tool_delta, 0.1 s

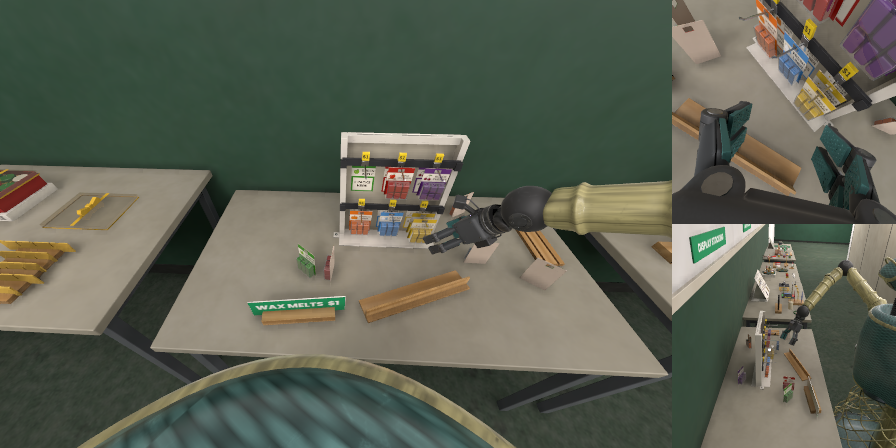R 292 505 458, -31 84 45, 82 0 57, 87. Base. Head 33 45. Camera 687, 0 71 71, 100 0 0

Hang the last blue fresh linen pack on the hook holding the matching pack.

R496504491511499484500 B500500500
